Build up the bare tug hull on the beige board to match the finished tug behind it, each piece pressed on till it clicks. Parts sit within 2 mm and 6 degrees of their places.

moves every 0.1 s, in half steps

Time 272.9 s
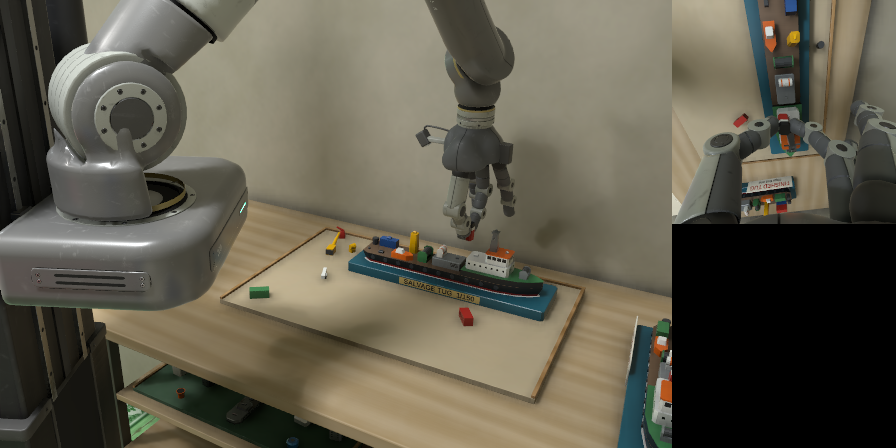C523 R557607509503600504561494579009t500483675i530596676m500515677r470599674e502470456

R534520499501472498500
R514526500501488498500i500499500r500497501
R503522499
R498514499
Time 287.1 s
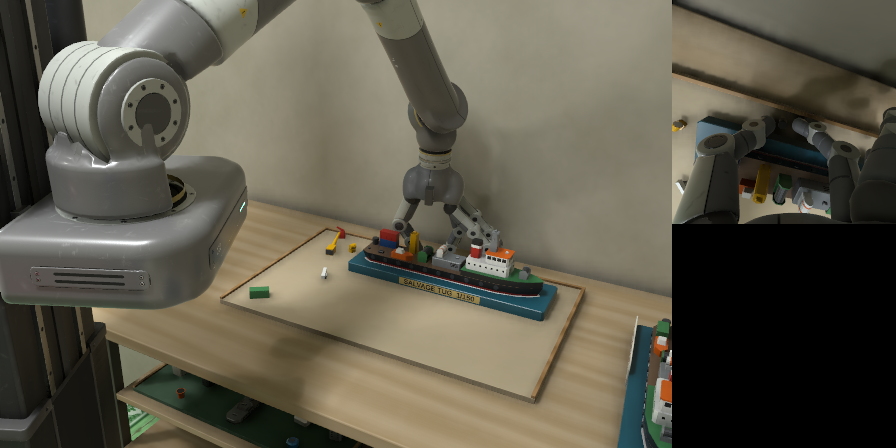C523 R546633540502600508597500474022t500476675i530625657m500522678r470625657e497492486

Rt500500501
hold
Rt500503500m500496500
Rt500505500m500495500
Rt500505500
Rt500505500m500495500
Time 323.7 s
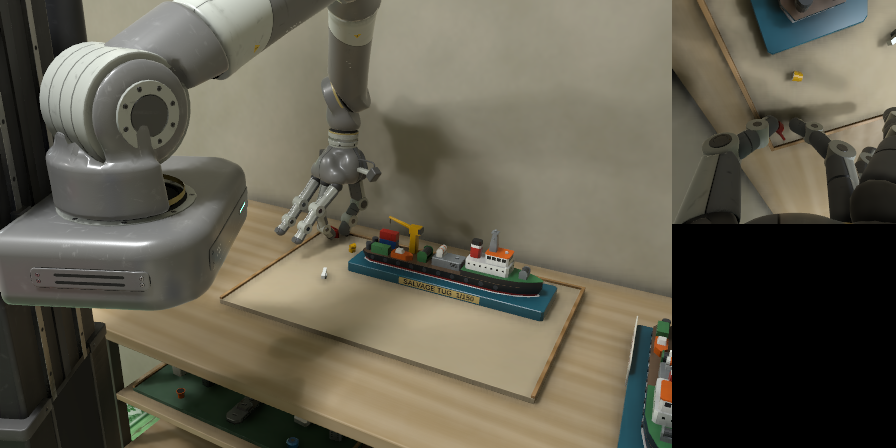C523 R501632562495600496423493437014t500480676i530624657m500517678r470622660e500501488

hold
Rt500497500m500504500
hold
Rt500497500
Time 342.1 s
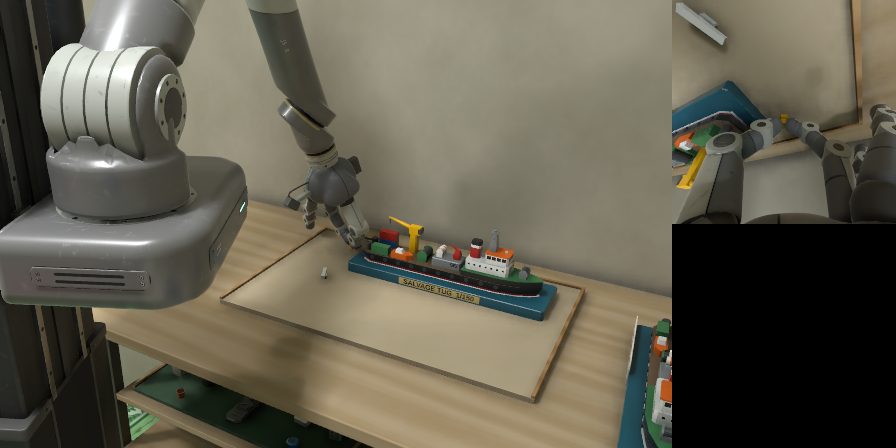C523 R508629547530594518449500586002t500486675i530613666m500511677r470613666e460478495

R503414495500502500500i500492505r500492505
R515398488500508500500i500492505r500492505
R536396476500518500500i500492505r500492505e514440430
R556408463499526502500i500492505r500493504e514452437
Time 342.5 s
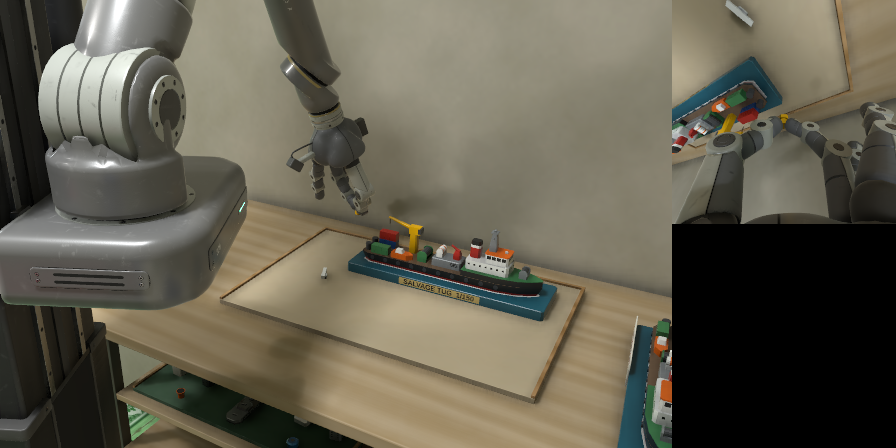C523 R512608544532593516455500589002t500486675i530604672m500511677r470604672e462465481

R570422453499532502500i500493504e517464446
R582436446500538500500e519474457
R587450443498542499500r500498501
R591460440497544501500
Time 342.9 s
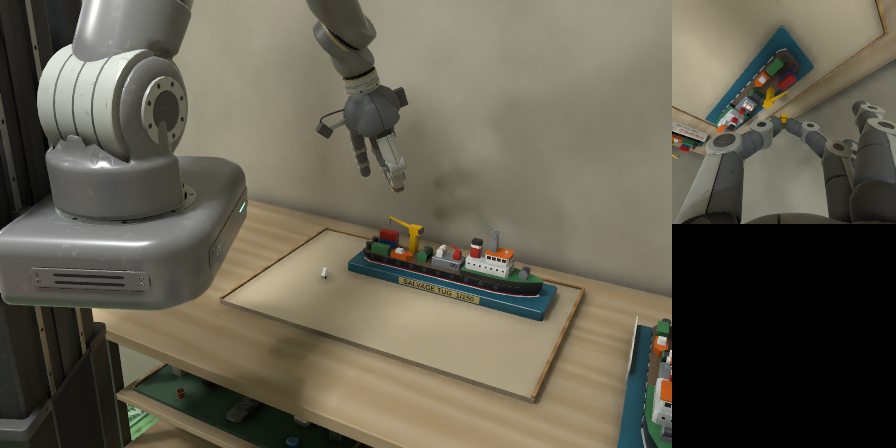C523 R529594532534594507481500598002t500486675i530597676m500511677r470599675e466458471

R594470438499544502500
R598480436500544500500
R597488435498546499500
R596494437498546499500
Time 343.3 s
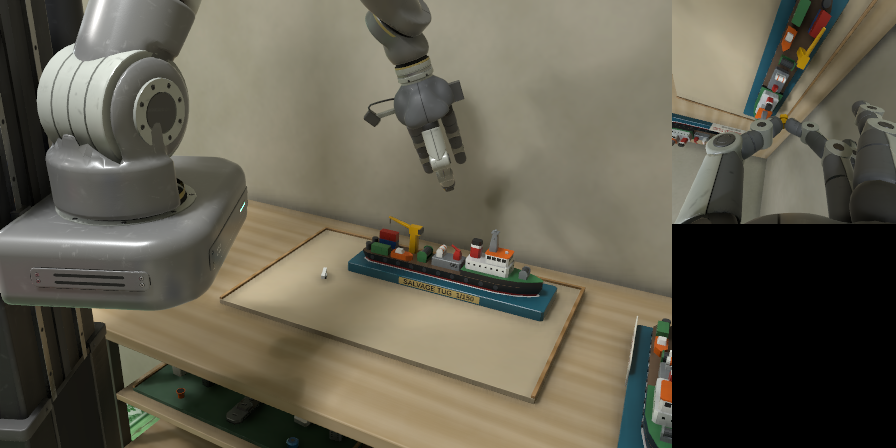C523 R550589518534594495516500599002t500486675i530597676m500511677r470598675e473460469

R596502437500546500500
R591518440500542500500
R578540449498534499500
R551556467499522497500
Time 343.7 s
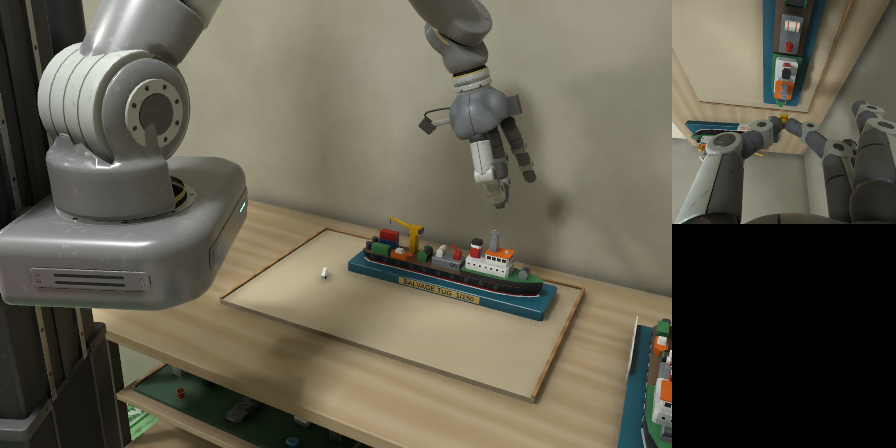C523 R570593505530594484546501589002t500486675i530597676m500511677r470598675e485467472

R521564487501510498500
R502558497
R497546501
R497532501
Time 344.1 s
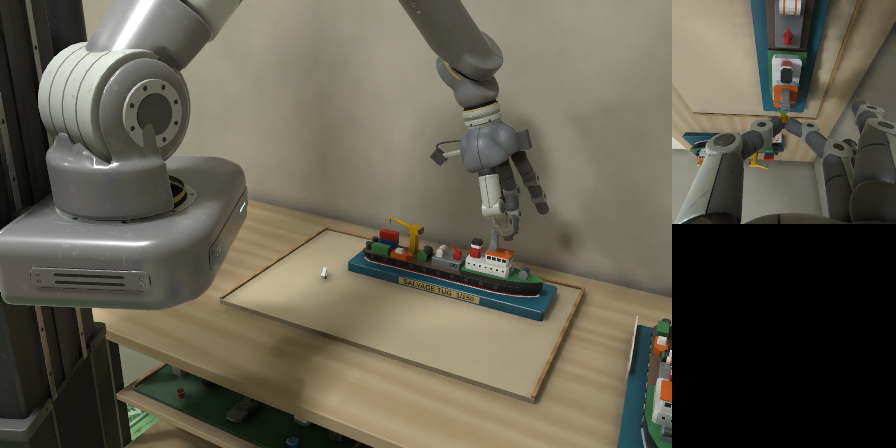C523 R572606503529594482550500586002t500486675i530597676m500511677r470598675e490475476

R498520499
R500510500
R500506500
hold
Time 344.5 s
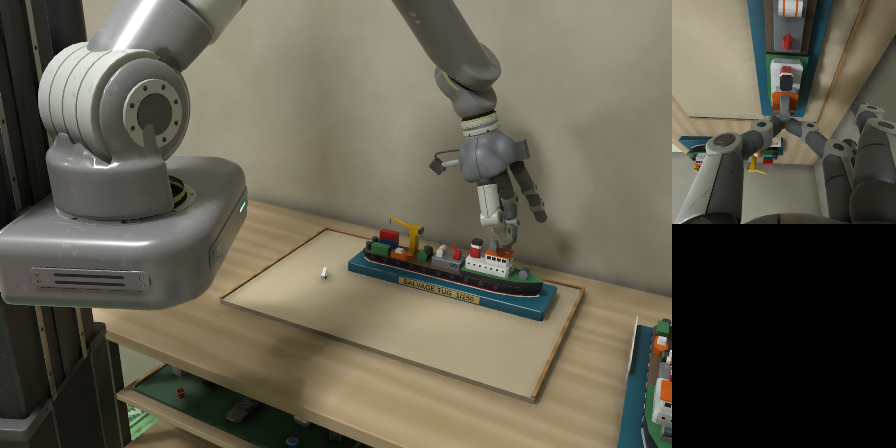C523 R572609503530594483550500587002t500486675i530597676m500511677r470598675e491476477

hold
hold
R500492500
R499484502501500498500
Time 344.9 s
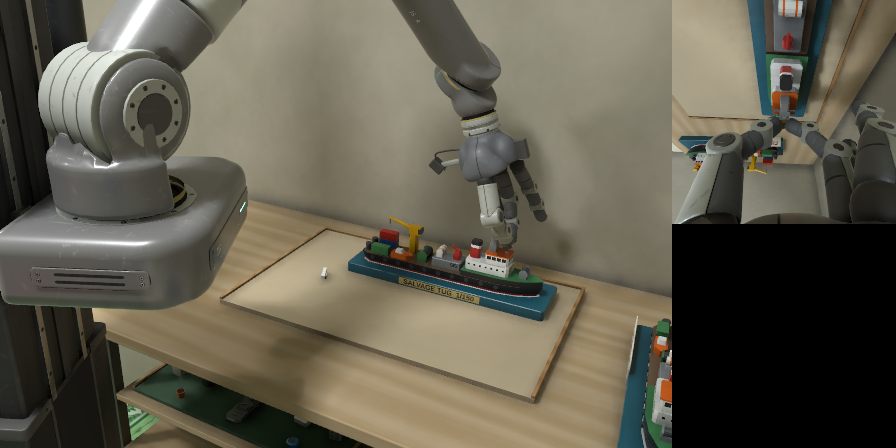C523 R572608503530594483550500587002t500486675i530597676m500511677r470598675e490476477

R499482502
R500484500
hold
R500498500
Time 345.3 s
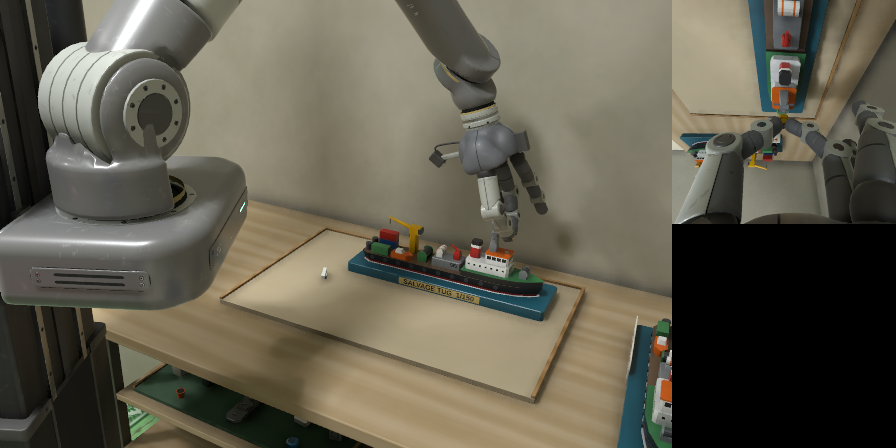C523 R572605504530594483550499587002t500486675i530597676m500511677r470598675e489474476

hold
hold
R499510497497498501500
R499520497
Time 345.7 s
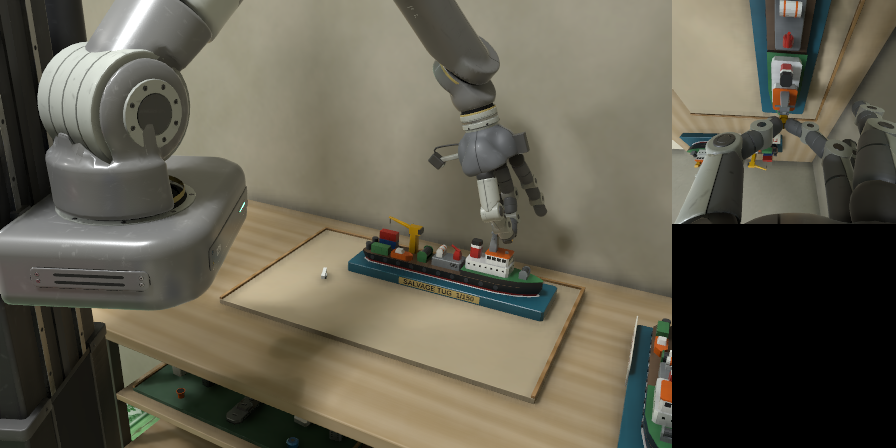C523 R572607503530594482549500587002t500486675i530597676m500511677r470598675e489475477

R498524499
R499518502
R500514500
R500510500
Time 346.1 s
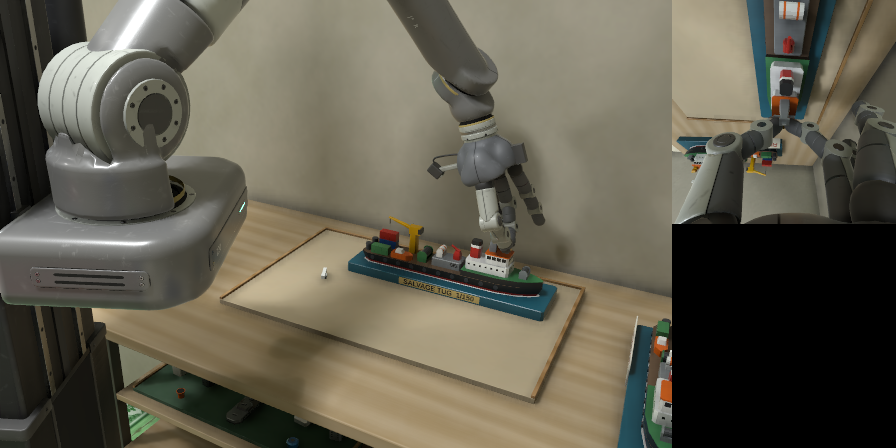C523 R572611504530594482549501587002t500486675i530597676m500511677r470598675e490477478

R500508500
R498506499
hold
hold
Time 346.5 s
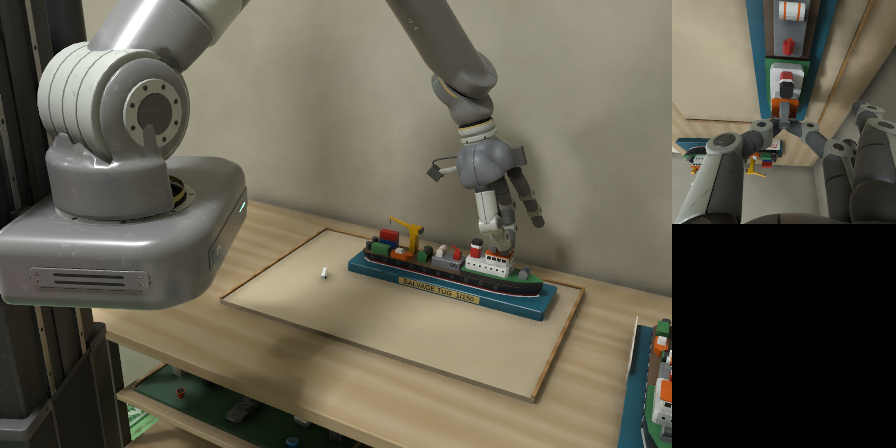C523 R572612504531594482549500587002t500486675i530597676m500511677r470598675e491478479

hold
R501506498
R501510498e500506507
R500512500e500508507
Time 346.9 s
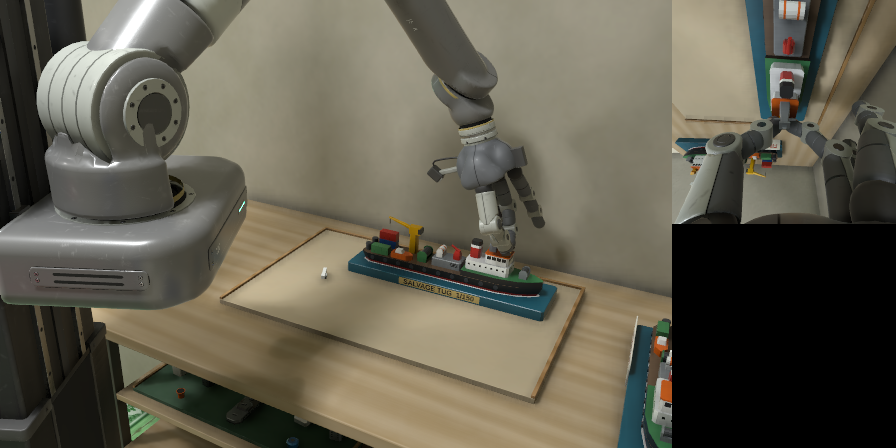C523 R572612504531594483549500587002t500486675i530597676m500511677r470598675e491478479

R500516500e503510507
R498516499
Rt500515494m500478490r500499500
Rt500511495i500501499m500484493r500500499
Rt500507497i500503498m500489496r500503498
R500514500t500504499i500504498m500494498
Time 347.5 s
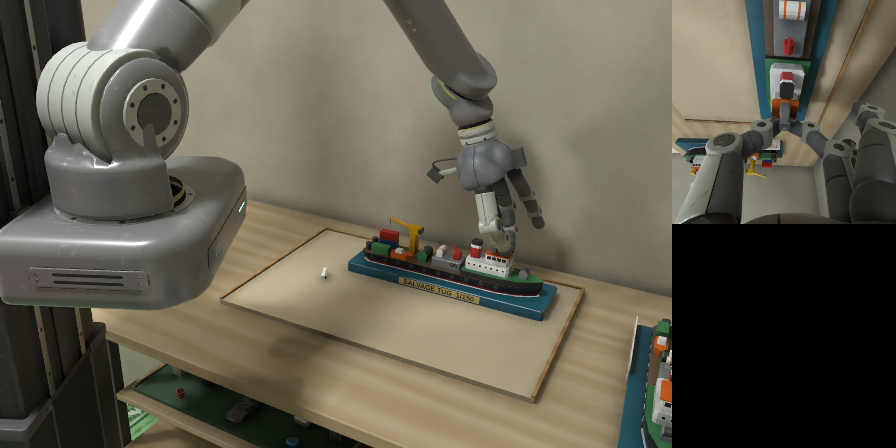C523 R572612503531593482549500587003t500486674i530598675m500512677r470598675e490478480

R500506500t500501500i500501500m500497500r500501500
R500498500t500499500i500498501m500499500r500498502
R500496500t500498500m500501500r500497502
hold
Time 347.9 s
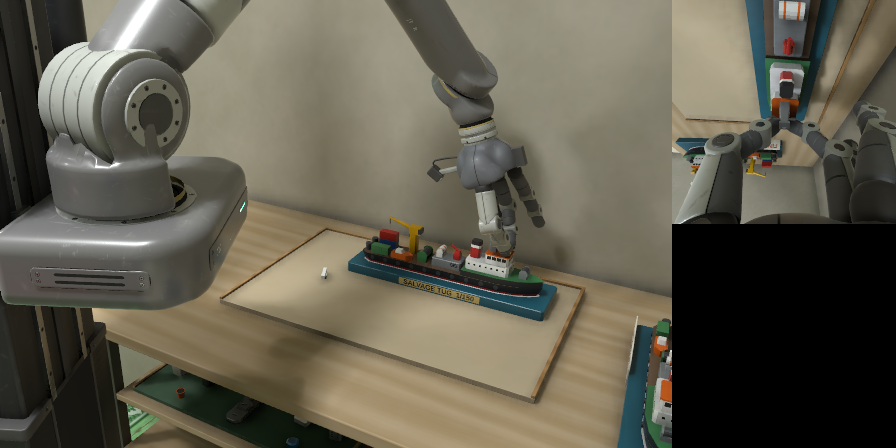C523 R572612504530594482549501587006t500484675i530598675m500513678r470599675e490478479

R500498500
R500494500
R500478500
R498458499i500509495m500501500r500509495
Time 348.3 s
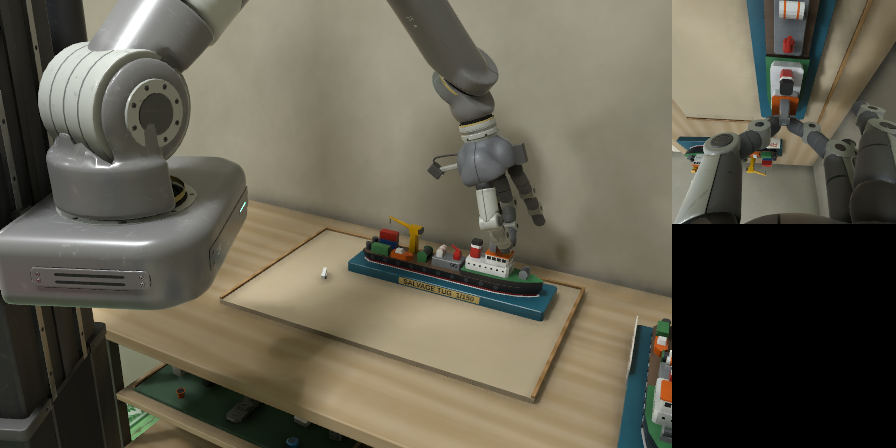C523 R572610504530594482549500587007t500483675i530597675m500514677r470597676e490476479

R498428499t500498500i500517490m500502500r500515491
R492410502501500503500t500498501i500516490m500503501r500520487
R453436509503492507500t500498501i500516489r500518487
R411476517505486511500i500513490r500513490
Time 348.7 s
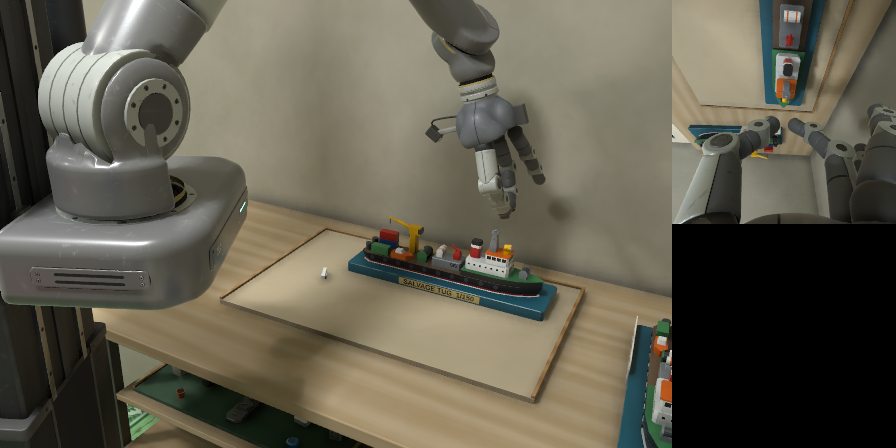C523 R568594504529595485547500588011t500482675i530614665m500516678r470616664e484467471

R389498522506484513500i500510492r500508493
R385506524504482515500t500499500i500506495r500505496
R386512522504482515500
R386518522504484515500
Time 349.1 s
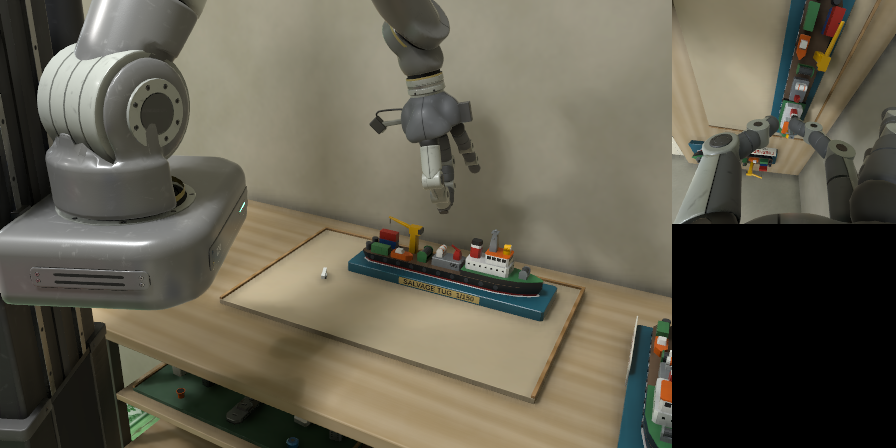C523 R542595510521597492534500594012t500481676i530624658m500516678r470625657e476459466

R386522522504484515500
R388526523503484517500
R392532521503484517500e488498504
R395540521503484517500e492504512
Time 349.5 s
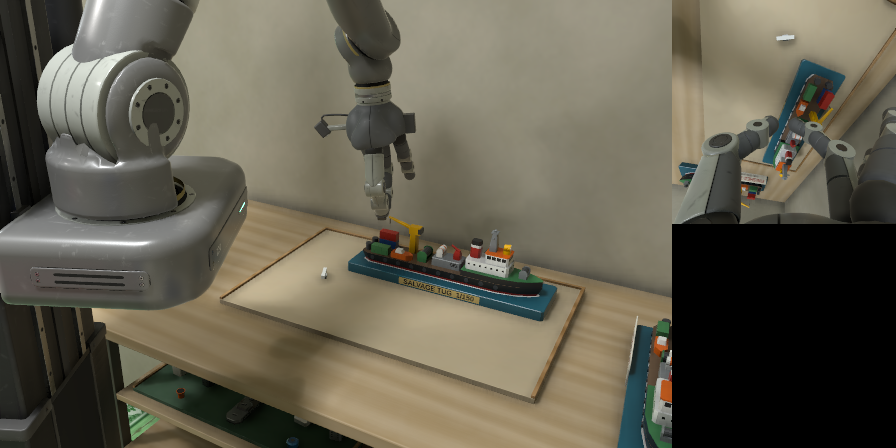C523 R517601515511599497522501598012t500481676i530624657m500516678r470625657e472457465

R402550521504486515500
R414558517503488514500
R437560511501490510500
R458558508501494506500
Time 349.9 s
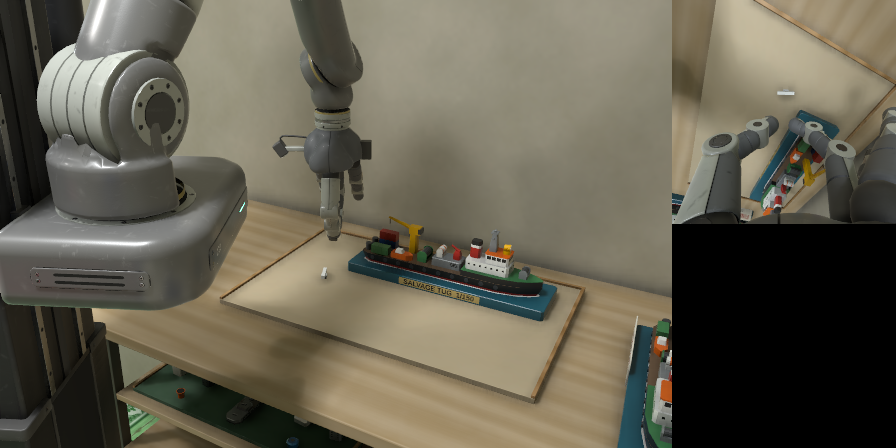C523 R498613518502600499512501599013t500481676i530624657m500516678r470625657e473461471

R475548505502496504500
R487536501502498504500
R496524499
R500516500
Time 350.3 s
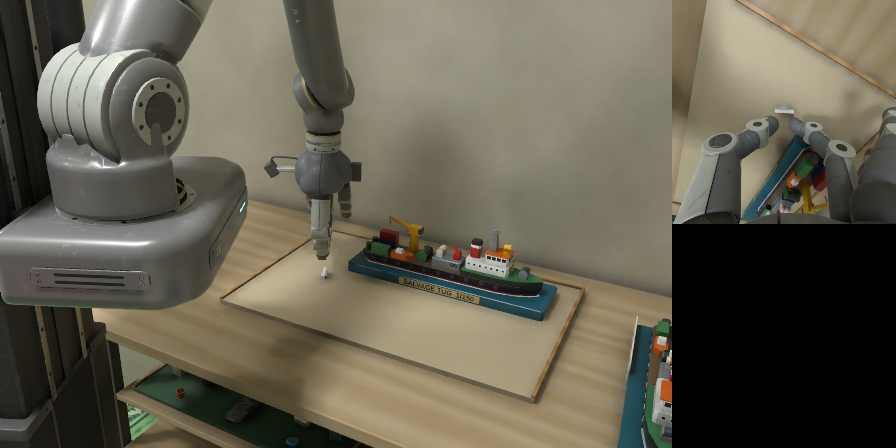C523 R495621519500600499510501599013t500481676i530624657m500516678r470625657e475466476

R500508500
R498504499
hold
hold
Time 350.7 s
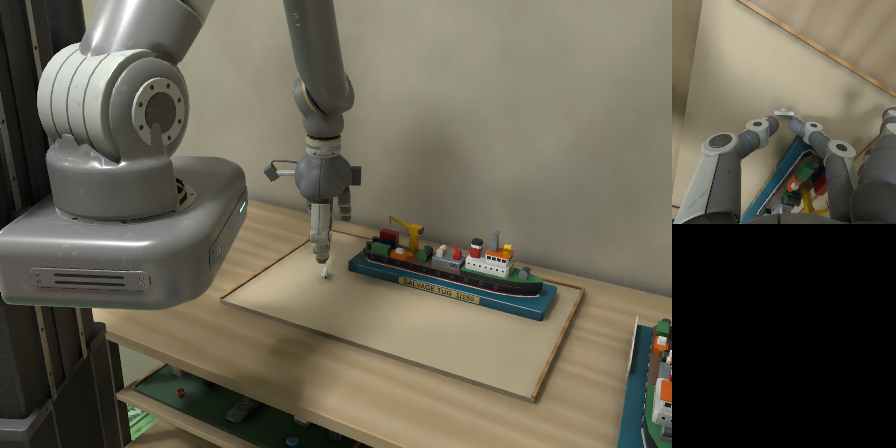C523 R494623519500600500510500599013t500481676i530624657m500516678r470625657e476466477

hold
R502516501t500498500m500503500
R502532501500502500500
R502534501t500498500
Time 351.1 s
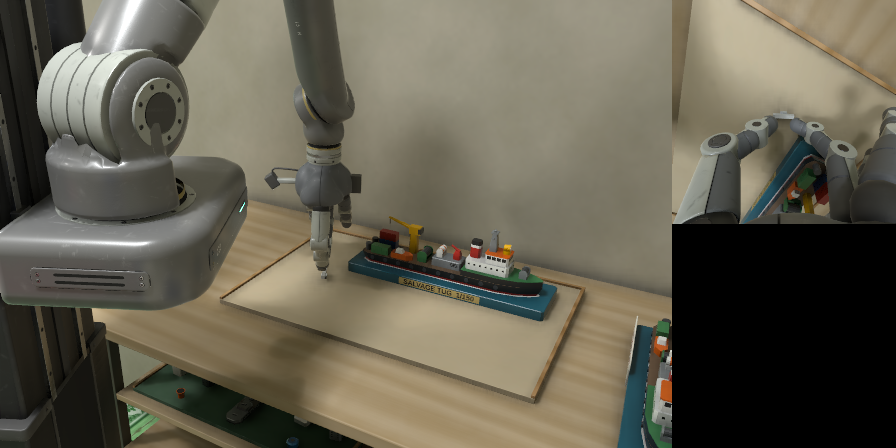C523 R495627519500600499511501599016t500479676i530624657m500519678r470625657e477469479

R502530501
R500520500
hold
R501502498
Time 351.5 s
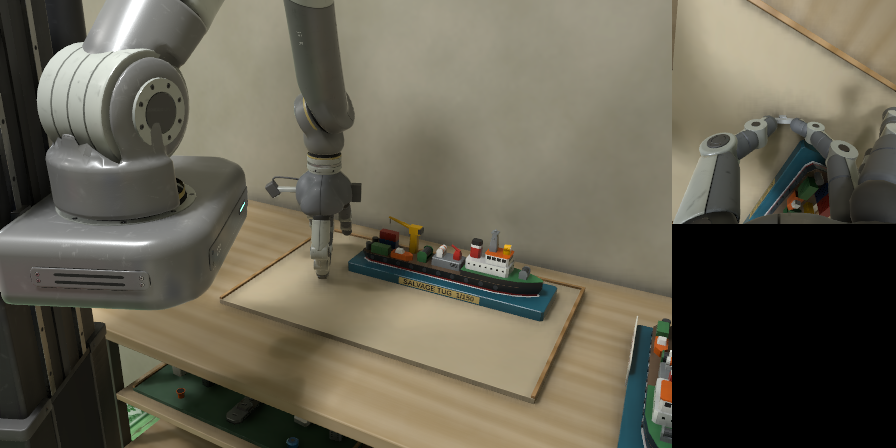C523 R495631520500600500511500599017t500478676i530624657m500519678r470625657e478472482

hold
Rm500501500
hold
Rt500503500m500497500
Rt500504500m500496500
hold
Rt500505500m500495500
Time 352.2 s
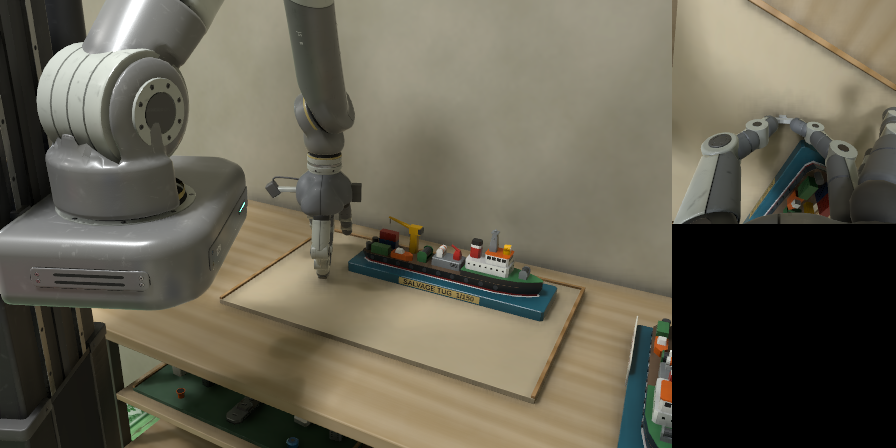C523 R495630520500600500511500599014t500481676i530624657m500518678r470625657e478472481

Rt500505500m500495500
Rm500494500
Rt500499500m500493499
Rm500492499
Rm500492499
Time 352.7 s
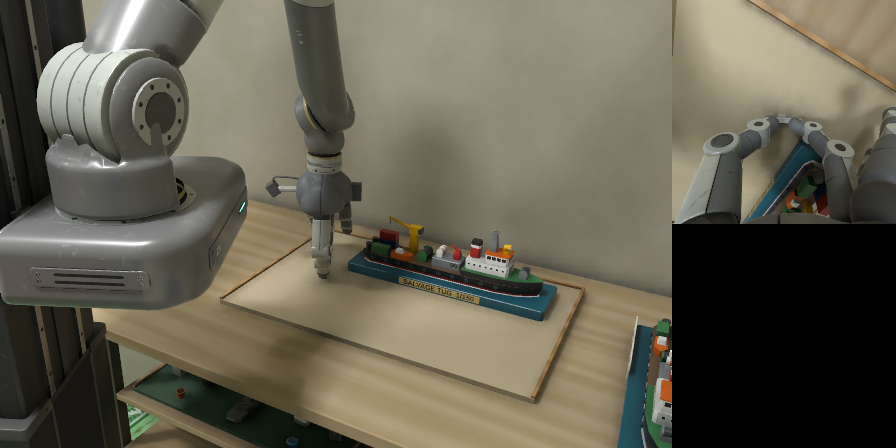C523 R495630520500600500511500599012t500481676i530624657m500516679r470625657e478472481

Rt500501500m500492499
Rm500492499
R499506494t500502499m500495498
Rt500508497i500497502m500486494r500498502
Rt500515494i500493506m500477489r500494505
R498502496t500519492i500492506m500471485r500492507
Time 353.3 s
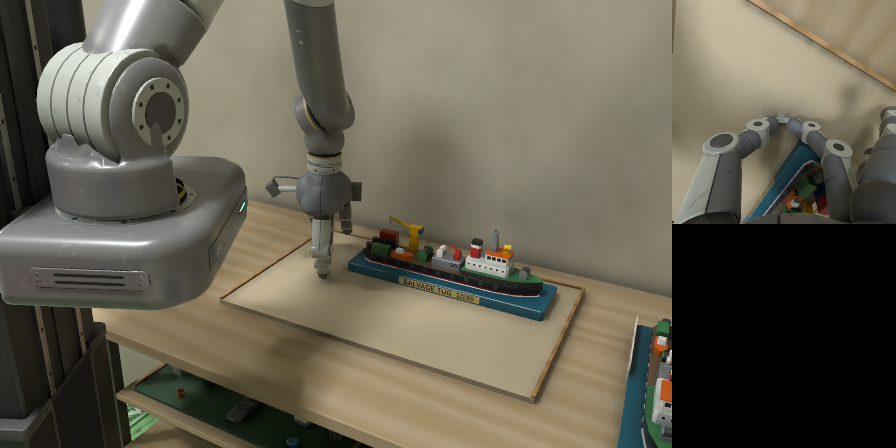C523 R495630520500600500511500599010t500481676i530621659m500514679r470623659e478472481

R499486497i500492506r500492507
R504462498i500492506r500492506
R519430496500502500500i500492505r500492506
R537414491500506500500i500492505r500493505
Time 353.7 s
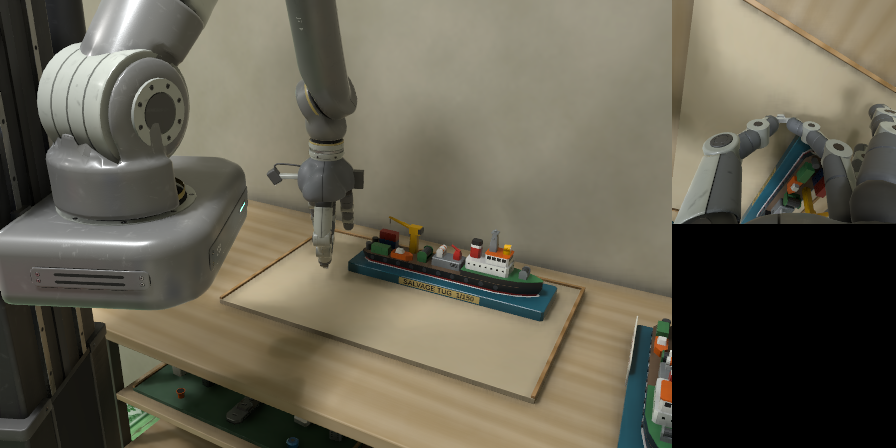C523 R497622519500600500512500599010t500481676i530612667m500514679r470613667e477466476

R563416489500510500500i500492505r500492505
R584426486500514500500i500492505r500495503
R599440482497516501500i500492504r500496502
R607450480497516501500i500491504r500496502e523496477
